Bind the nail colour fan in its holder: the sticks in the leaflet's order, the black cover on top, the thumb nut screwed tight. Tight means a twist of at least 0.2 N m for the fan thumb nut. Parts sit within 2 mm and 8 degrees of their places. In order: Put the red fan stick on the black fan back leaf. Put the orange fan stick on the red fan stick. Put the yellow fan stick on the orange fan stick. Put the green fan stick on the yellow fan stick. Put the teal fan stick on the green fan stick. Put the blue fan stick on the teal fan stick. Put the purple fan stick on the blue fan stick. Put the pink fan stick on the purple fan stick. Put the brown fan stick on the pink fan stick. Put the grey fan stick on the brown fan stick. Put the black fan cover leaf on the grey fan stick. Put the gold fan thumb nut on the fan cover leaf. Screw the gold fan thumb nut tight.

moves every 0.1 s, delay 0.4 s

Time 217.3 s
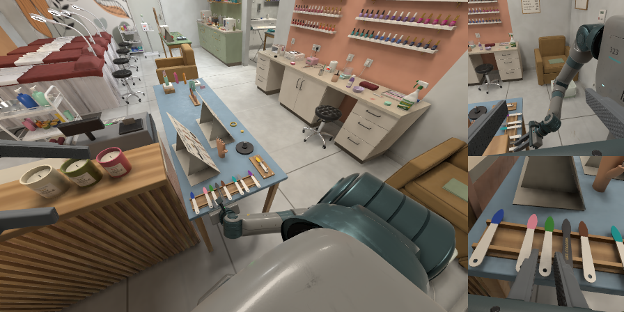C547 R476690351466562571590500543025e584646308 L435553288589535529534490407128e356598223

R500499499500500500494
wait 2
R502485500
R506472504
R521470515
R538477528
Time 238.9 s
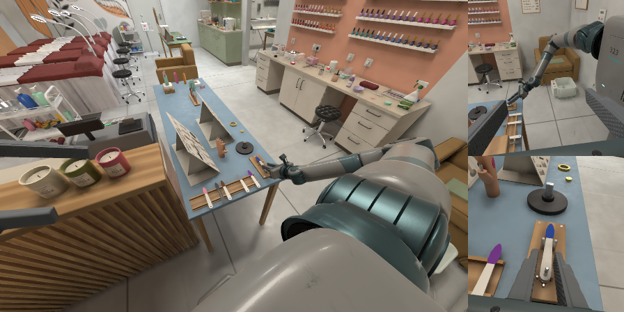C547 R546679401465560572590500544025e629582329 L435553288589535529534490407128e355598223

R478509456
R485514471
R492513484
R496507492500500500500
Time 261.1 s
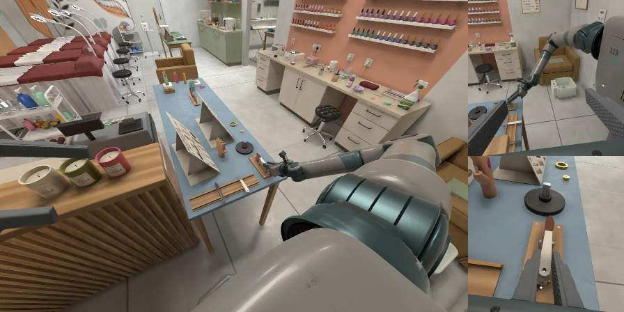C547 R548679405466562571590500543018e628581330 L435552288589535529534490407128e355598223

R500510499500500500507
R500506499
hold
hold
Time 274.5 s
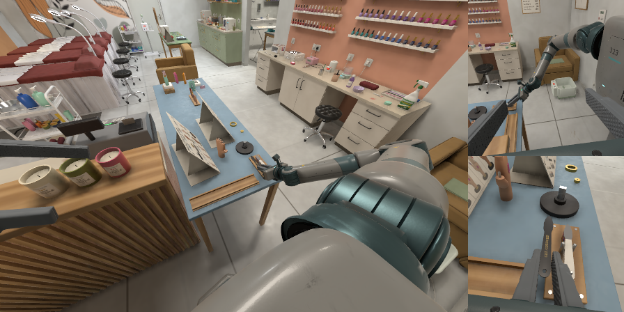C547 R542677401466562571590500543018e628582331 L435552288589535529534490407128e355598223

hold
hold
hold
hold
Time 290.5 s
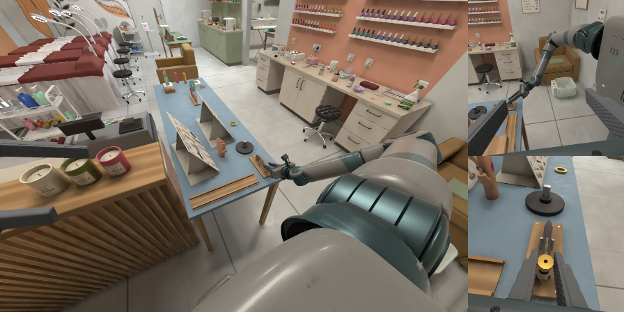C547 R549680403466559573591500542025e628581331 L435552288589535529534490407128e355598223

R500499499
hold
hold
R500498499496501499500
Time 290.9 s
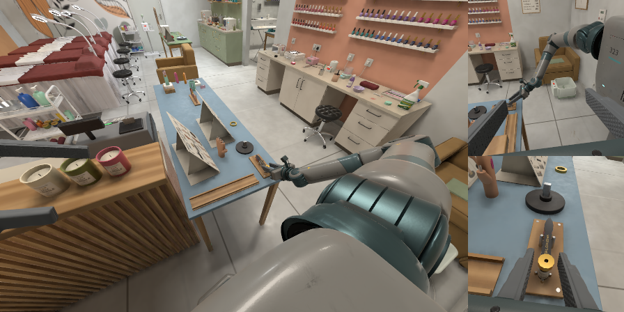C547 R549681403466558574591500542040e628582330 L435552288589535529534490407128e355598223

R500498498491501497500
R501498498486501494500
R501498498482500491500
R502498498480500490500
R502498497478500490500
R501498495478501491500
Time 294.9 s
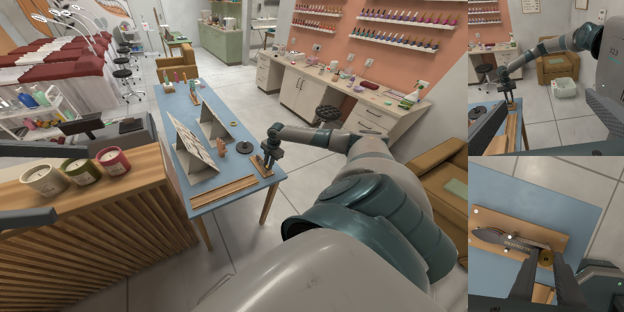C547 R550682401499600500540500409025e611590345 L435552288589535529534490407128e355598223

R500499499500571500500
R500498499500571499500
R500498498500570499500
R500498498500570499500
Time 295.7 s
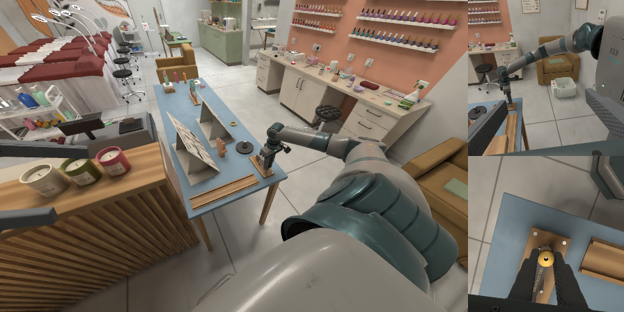C547 R550683401500600500408500460025e610596343 L435552288589535529534490407128e355598223

R500499498500570500500
R500498498500570500500
R500498499500571500500e494515495
R500499499500571500500
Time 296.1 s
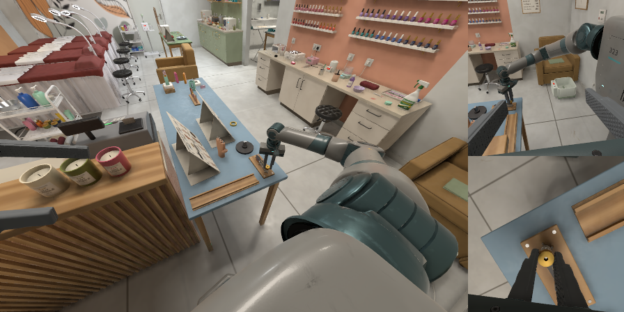C547 R550683401500600500407500537025e609600341 L435552288589535529534490407128e355598223

R500499499500571500500
R500499499500565500500
R500499499500556499500
R500499498500541499500
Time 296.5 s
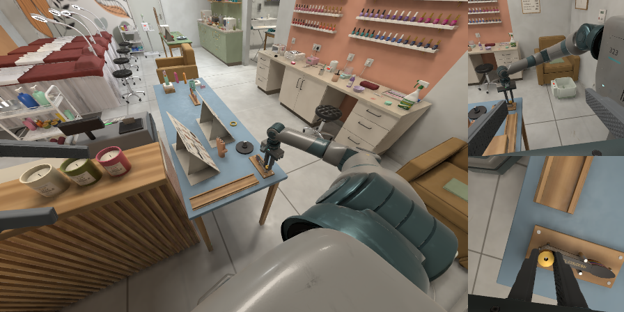C547 R550683401500600500461500592025e608605339 L435552288589535529534490407128e355598223

R500499498500524499500
hold
hold
hold
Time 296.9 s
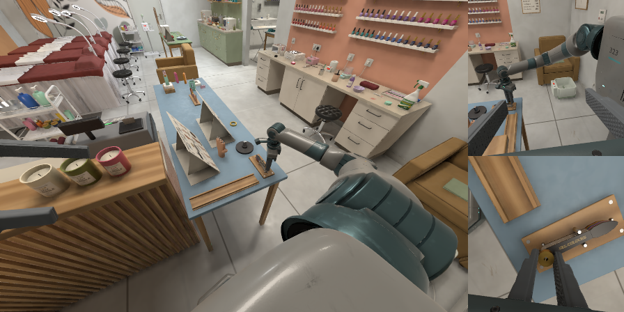C547 R550683401500600500530500596025e606610336 L435552288589535529534490407128e355598223

hold
R500498499500500500514
R500498499500500500508
hold
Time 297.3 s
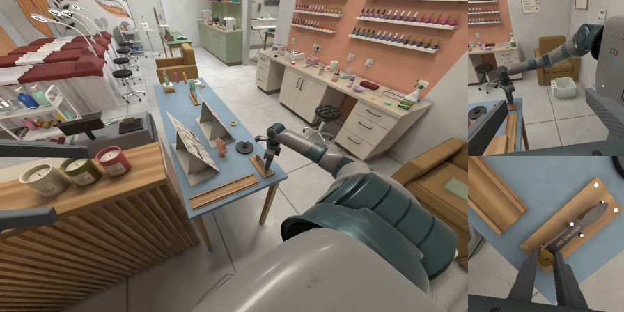C547 R550683401500600500543500590025e606611336 L435552288589535529534490407128e355598223

hold
R500499499500498500500
R500499499500488500500
R500499499500475500500
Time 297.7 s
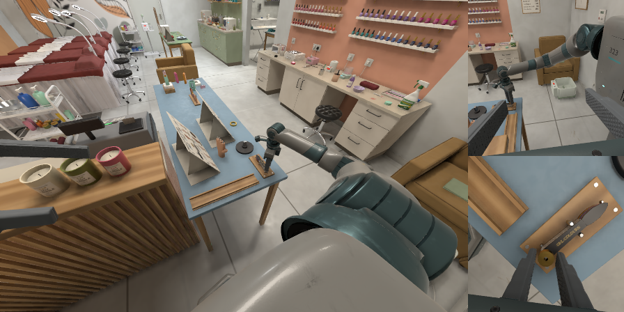C547 R550683401500600500543500590033e606611336 L435552288589535529534490407128e355598223

R500498499500458500500
R500498498500445501500
R501499498500436500500
R500499499500433500500
R500499499500431500500
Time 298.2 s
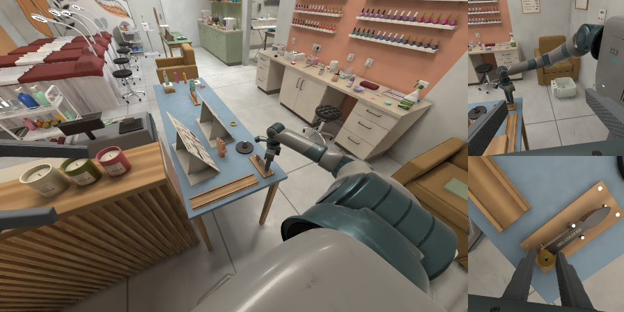C547 R550683401500600500528500596033e606609337 L435552288589535529534490407128e355598223

R500498499500431501500
R500498498500431501500
R500498499500431500500
R500498498500430500500
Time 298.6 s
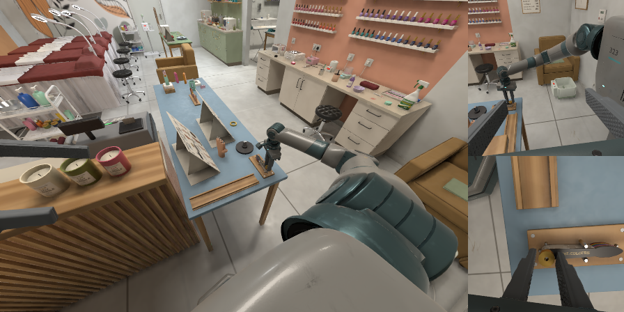C547 R550683401501600500460500591033e608604340 L435552288589535529534490407128e355598223

R501499499500430500500
R500499499500430500500
R500499499500431500500
R500498499500431500500
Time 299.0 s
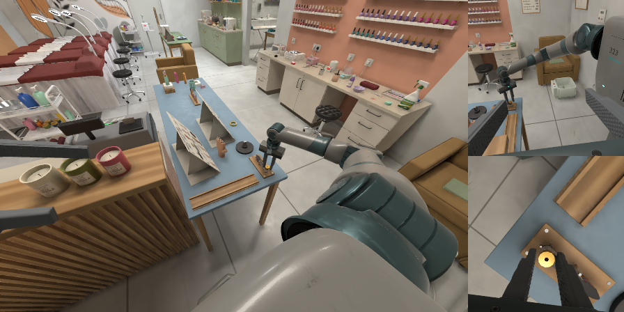C547 R550683401500600500407500537033e610599342 L435552288589535529534490407128e355598223

R500498499500431500500
R500498498500430500500
R500498499500430500500
R500498499500430500500
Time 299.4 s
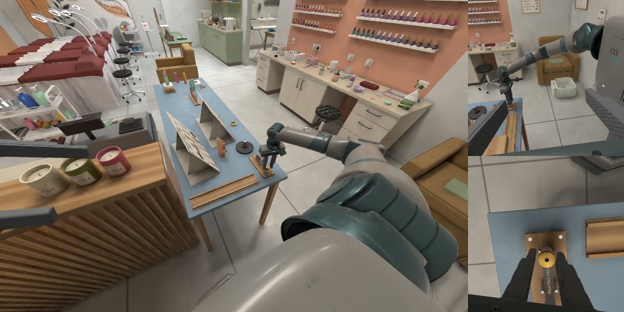C547 R550683401500600500408500461033e610595343 L435552288589535529534490407128e355598223

R500499498500431500500
R500499498500431500500
R500499498500431500500
R500498499500430500500
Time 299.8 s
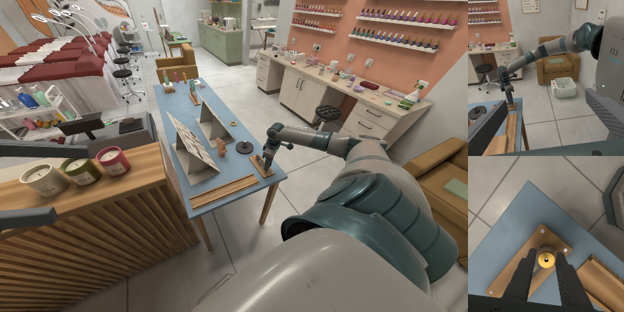C547 R550682401500600500462500407033e610592345 L435552288589535529534490407128e355598223

R500498499500430500500
R500499499500430500500
R500499499500432501500
R500499499500440501500
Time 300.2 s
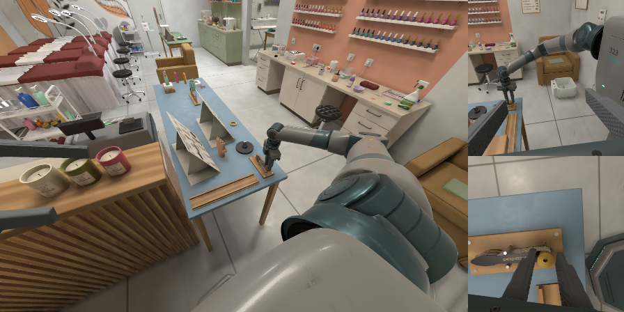C547 R550683401500600500538500407033e610590346 L435552288589535529534490407128e355598223

R500498499500452500500
R500498498500469500500
hold
hold
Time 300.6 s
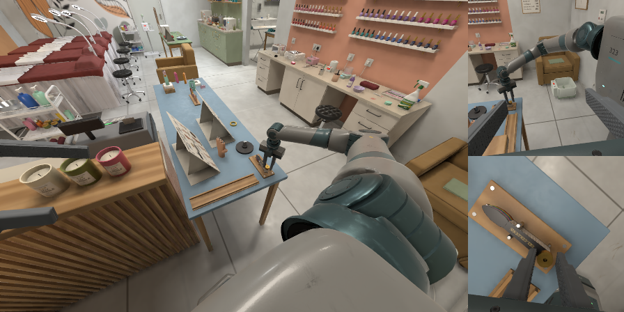C547 R550683401500600500592500460033e610588347 L435552288589535529534490407128e355598223

R500499499500498500486
hold
hold
hold
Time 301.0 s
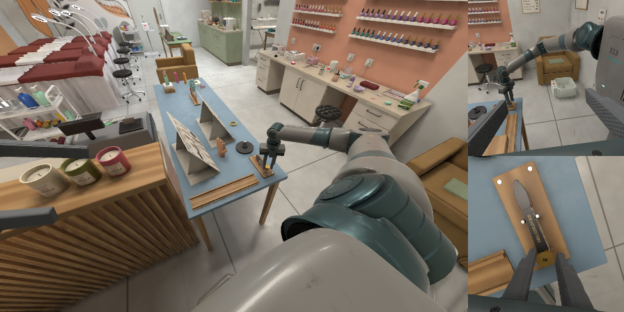C547 R550683401500600500600500493033e610588347 L435552288589535529534490407128e355598223

R500499499501502500493
R500499499501512500504
R500499499500526500500
R500499499500543500500
R500499499500557500500
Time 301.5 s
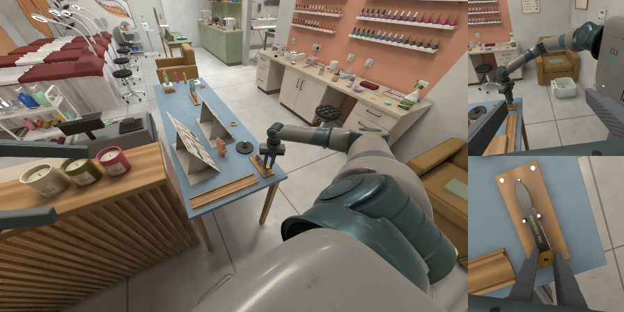C547 R550683401500600499600500494024e610588347 L435552288589535529534490407128e355598223

R500499499500566500500
R500499498500570500500
R500499498500571500500
R500499498500571499500
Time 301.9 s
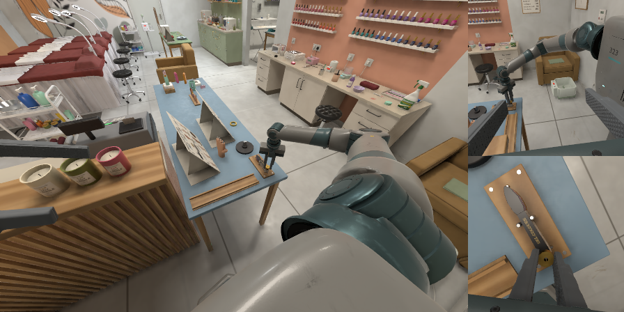C547 R550683401500600500593500464024e611588346 L435552288589535529534490407128e355598223

R500499499500572499500
R500499499500572500500
R500499499500572500500
R500499499500572500500e497507499
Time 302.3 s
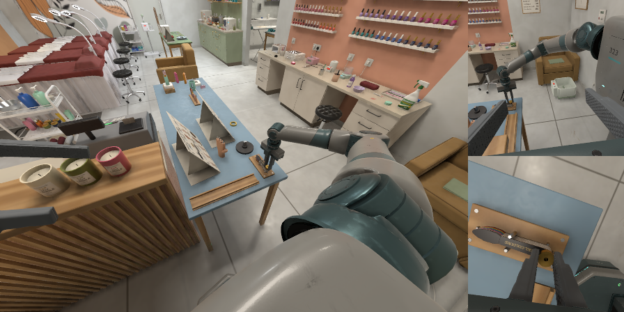C547 R550683401499600500541500409024e611590345 L435552288589535529534490407128e355598223

R500499499500572500500
R500499499500572500500
R500499498500572500500
R500499498500572500500
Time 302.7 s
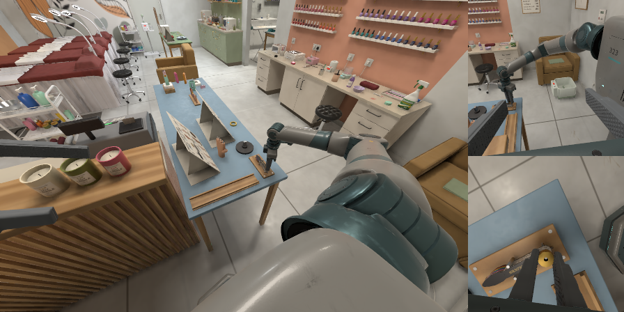C547 R550683401500600500463500407024e610593344 L435552288589535529534490407128e355598223

R500499498500572500500
R500499499500572500500
R500499499500572500500
R500499499500572500500
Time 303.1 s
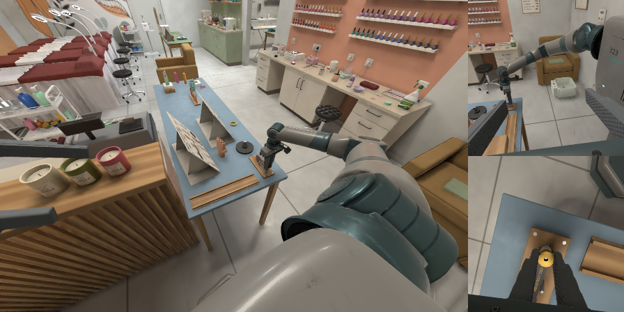C547 R550683401500600500407500462024e610595343 L435552288589535529534490407128e355598223

R500499499500572500500
R500499498500572500500
R500499498500572500500
R500499498500572500500
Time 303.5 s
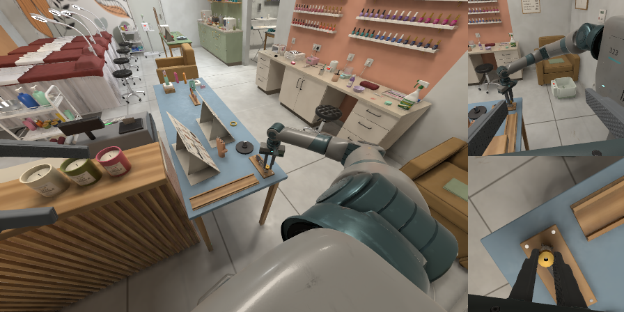C547 R550683401500600500409500540024e610599341 L435552288589535529534490407128e355598223

R500499499500572500500
R500499499500570500500
R500499499500562499500
R500499499500550499500
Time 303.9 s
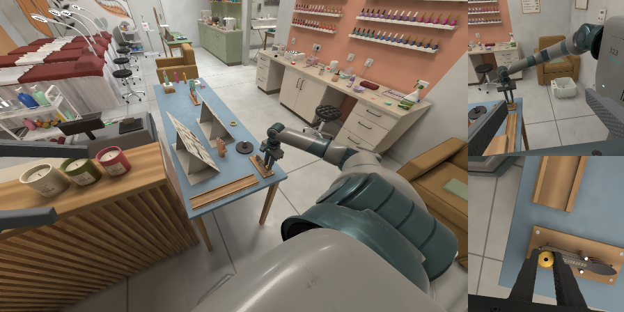C547 R550683401500600500466500594024e608605339 L435552288589535529534490407128e355598223

R500499499500532499500
R500499499500517500500
hold
hold
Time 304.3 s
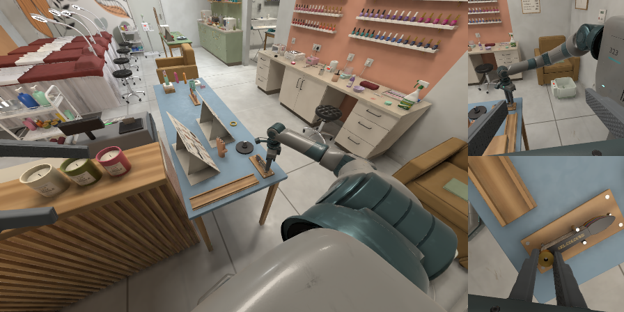C547 R550683401500600500539500592024e606611336 L435552288589535529534490407128e355598223

hold
hold
R500499498500500500514
R500499498500500500510
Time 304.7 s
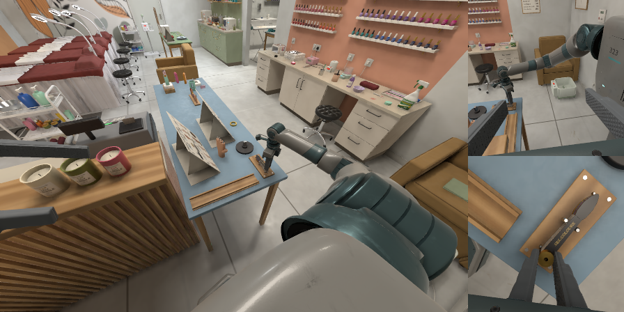C547 R550683401500600500557500582024e605613335 L435552288589535529534490407128e355598223

hold
hold
R500498499500494500500e500495504
R500498499500482500500
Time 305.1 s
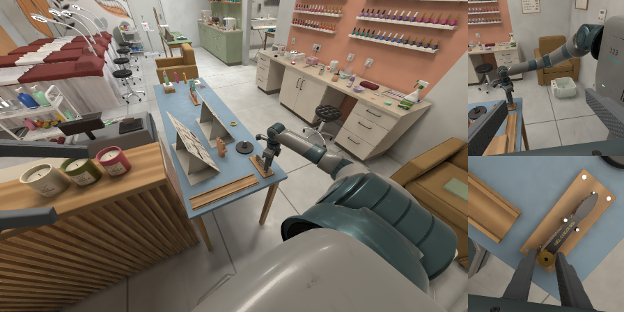C547 R550683401500600500558500582034e605613335 L435552288589535529534490407128e355598223

R500498499500466500500
R500498499500451500500
R500499499500440500500
R501499499500434500500
R500499499500432500500
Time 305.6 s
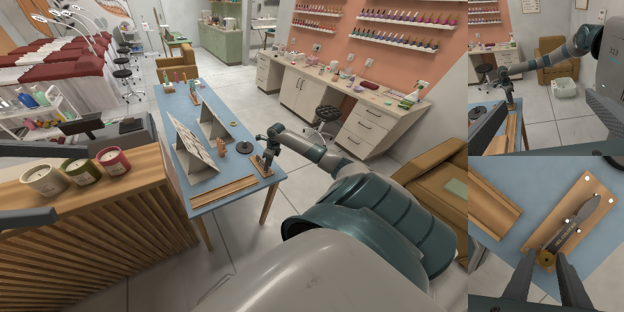C547 R550683401500600500548500588034e606611336 L435552288589535529534490407128e355598223

R500498499500431501500
R500498498500431501500
R500498498500430500500
R500498499500430500500
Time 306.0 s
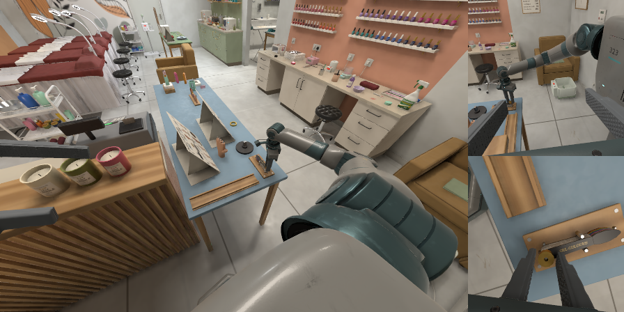C547 R550683401500600500485500599034e608605339 L435552288589535529534490407128e355598223

R500499499500430500500
R501499499500431500500
R500499499500431500500
R500498498500431500500
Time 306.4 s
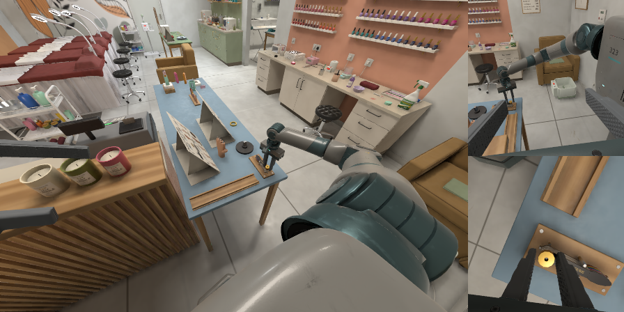C547 R550683401500600500420500560034e609600341 L435552288589535529534490407128e355598223

R500498499500430500500
R500498499500430500500
R500499498500430500500
R500498499500431500500
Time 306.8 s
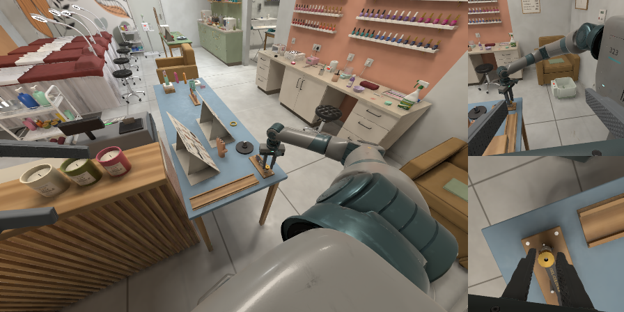C547 R550683401500600500401500486034e610596343 L435552288589535529534490407128e355598223

R500498499500431500500
R500499498500430500500
R500499499500430500500
R500499499500430500500
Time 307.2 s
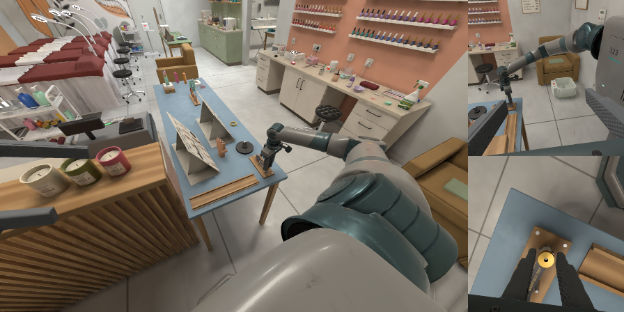C547 R550683401500600500440500420034e610593344 L435552288589535529534490407128e355598223

R500498499500431500500
R500498499500431500500
R500499498500431500500
R500499498500430500500
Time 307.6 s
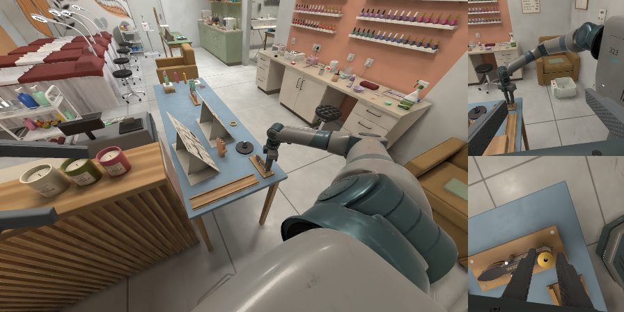C547 R550683401500600500513500401034e610591345 L435552288589535529534490407128e355598223

R500498498500430501500
R500498499500435501500
R500498499500445500500
R500498499500460500500
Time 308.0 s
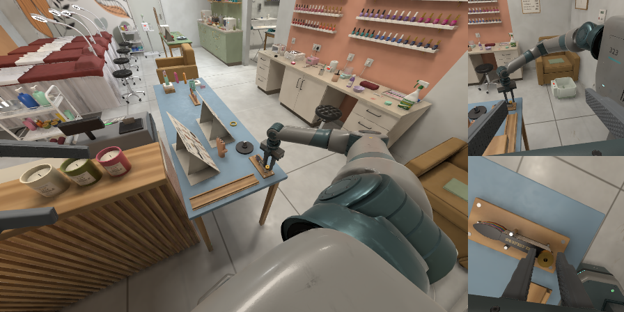C547 R550683401500600500579500438034e610589346 L435552288589535529534490407128e355598223

R500499499500477500500
hold
hold
R500499499500499500485
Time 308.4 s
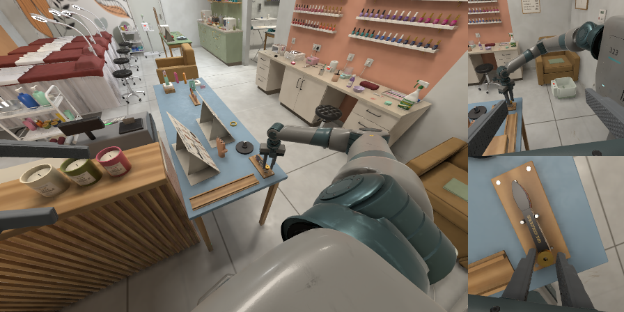C547 R550683401500600500600500503034e610587347 L435552288589535529534490407128e355598223

hold
hold
hold
R499498498500506500500
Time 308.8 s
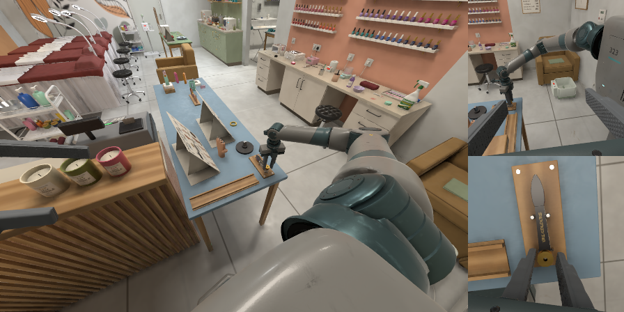C547 R550683401500600500599500517034e610587347 L435552288589535529534490407128e355598223

R499498498500518500494
R500499498500534500500
R500499499501549500500
R500499499501560500500
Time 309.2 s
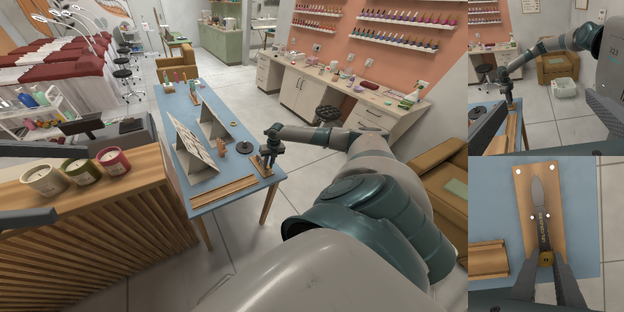C547 R550683401500600500599500516024e610587347 L435552288589535529534490407128e355598223

R500499499501566500500
R500499499500569500500
R500499499500570500500
R500499499500570499500
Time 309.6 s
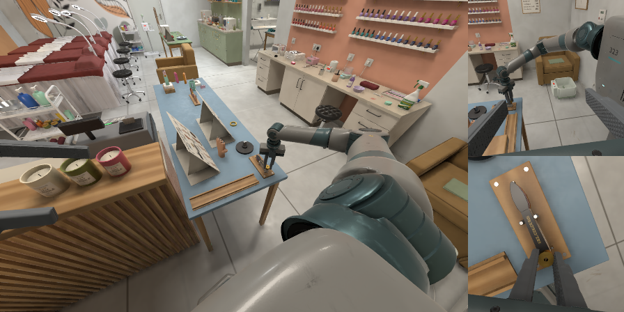C547 R550683401500600500595500470023e610588346 L435552288589535529534490407128e355598223

R500499499500570499500
R500499499500570499500
R501498499500570500500
R501498499501570500500e499506498
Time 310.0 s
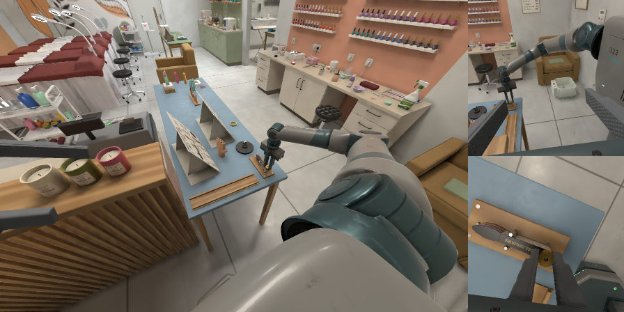C547 R550683401500600500547500412023e610590346 L435552288589535529534490407128e355598223

R500498498501570500500
R500499498500570499500
R500499499500570500500
R501499499500570500500
